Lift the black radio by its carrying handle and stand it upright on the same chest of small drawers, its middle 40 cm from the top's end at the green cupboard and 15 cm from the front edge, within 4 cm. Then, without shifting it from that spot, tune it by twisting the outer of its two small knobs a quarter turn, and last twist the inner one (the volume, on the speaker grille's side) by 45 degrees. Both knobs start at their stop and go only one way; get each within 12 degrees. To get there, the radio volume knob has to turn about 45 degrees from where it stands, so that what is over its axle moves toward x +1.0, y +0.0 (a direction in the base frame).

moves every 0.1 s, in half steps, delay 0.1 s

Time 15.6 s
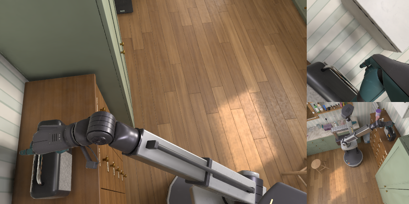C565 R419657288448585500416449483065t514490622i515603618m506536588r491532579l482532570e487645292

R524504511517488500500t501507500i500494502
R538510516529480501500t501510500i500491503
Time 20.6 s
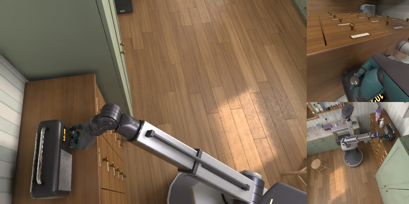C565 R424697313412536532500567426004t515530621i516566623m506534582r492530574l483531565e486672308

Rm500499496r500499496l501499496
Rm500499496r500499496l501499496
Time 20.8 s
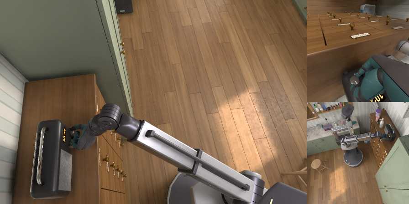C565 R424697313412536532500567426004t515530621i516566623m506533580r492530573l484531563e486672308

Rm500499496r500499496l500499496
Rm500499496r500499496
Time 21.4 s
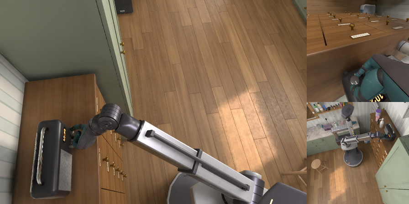C565 R424697313412536532500567426003t515530621i516566623m507531572r492528566l483531557e487672309

hold
R502498504493500500500
R504498505484500498500m500501498r500501498
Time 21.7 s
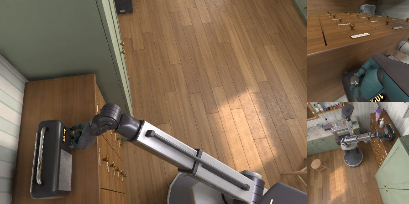C565 R424697313412536531500565424003t515530621i516566623m507532571r492528565l483531557e486672309

R502498507477500498500
R502496507471502496500
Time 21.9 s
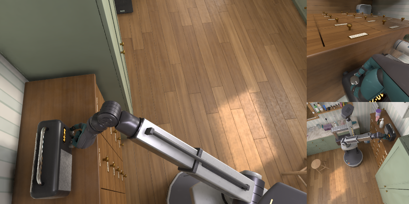C565 R424697314412539529501561420003t514531621i516566623m507532570r492528565l483531557e486672311

R502496507466500495500
R502498507461500496500t505517494i502481495
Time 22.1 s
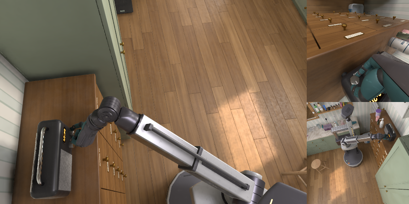C565 R424697314413544524501551414003t514531621i516566623m507532570r492529564l483531556e486672314

R502498507455500497500
R501498508451500496500
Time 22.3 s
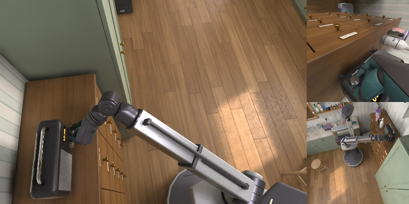C565 R424697314414548517502536407004t514530621i515566623m507532570r492529564l483531556e485672319

R501498508445500494500
R501500508442500494500
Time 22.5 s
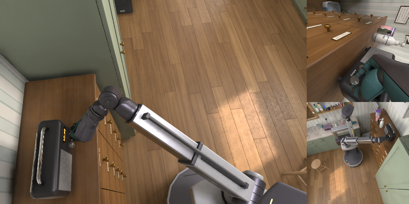C565 R424697314415553505502512401004t515530621i515565622m507532570r492529564l483531556e483676329

R503500510440500493500
R501500508439500492500
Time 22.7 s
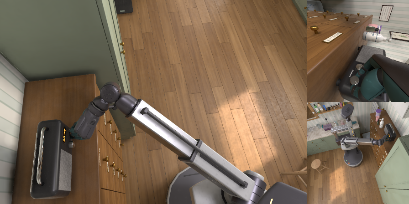C565 R424697315417555492502490401004t514530621i515565622m507532570r492529564l483531556e483681335

R501500508440500493500
R502502507444500496500
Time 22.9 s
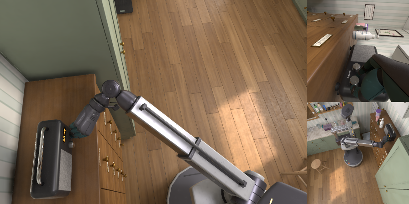C565 R424697315419554480502467405004t515530622i515565622m507532570r492529564l483531556e482686340

R502502507446500495500
R502502504452500494500
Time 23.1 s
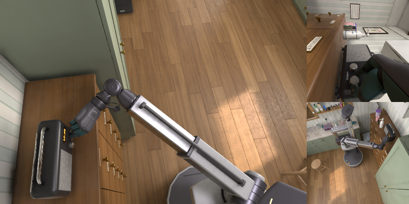C565 R424697315420551469501449414004t515530622i515565622m507532570r492529564l483531556e482693343

R502502504458500496500
R503502502465500497500
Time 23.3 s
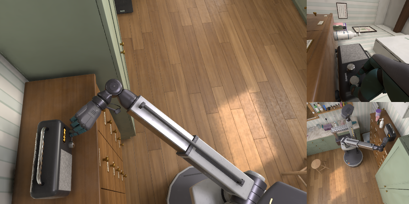C565 R424697315420547461500436423004t515530622i515565622m507532570r492529564l483531556e482698345

R503502502470500497500
R503502502472500497500
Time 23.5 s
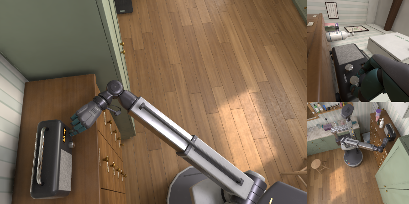C565 R424697316421543456499427431004t515530622i515565622m507532570r492529564l483531556e482702345

R502502501480500497500
R503500500
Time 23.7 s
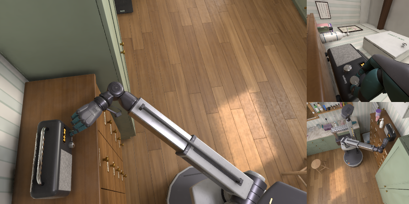C565 R424698316421540453498422438004t514530622i515565622m507532570r492529564l483531556e482705346

hold
hold
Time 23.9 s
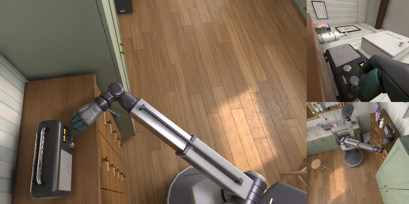C565 R424698316421540452498422438004t514530622i515565622m507532570r492529564l483531556e482705345

Rt502510497i501491498
R506500499t500499500i500499500r500500499
Ri500501500r500500499
R510498500502500501500r499500500
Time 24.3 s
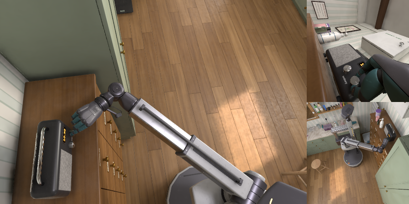C565 R424698315421540452498421438006t513528622i515566623m507532570r492529564l483531556e482705345

R526496502510500503500t501500500i500501500r499500500
R542494504520500503500t501500500r500501500
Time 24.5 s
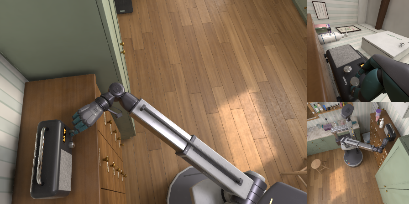C565 R426698315421540454499424435007t514528622i515566623m507533570r492529565l483531557e484704345

R537494500533500502500t501495500i500505500m500500502r500500501l500500502
R525496493544500505500t501493500i500506500m500501508r500501505l500500506
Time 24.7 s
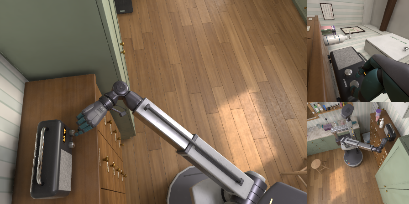C565 R431697315421545459499432427008t514527622i515568623m507533570r492529565l483531557e488700345

R515496486552500506500m500501506r499501506l500499507
R511496481560500507500i500503500m500502510l500501507
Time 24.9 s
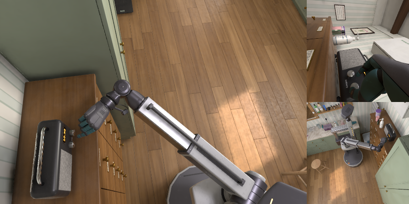C565 R432697315420549466501443418014t515523622i515571623m507533574r492529568l483531560e489697344

R510496480564498507500m500502506r500501503l500501504
R510496480565500506500m500503506r500501503
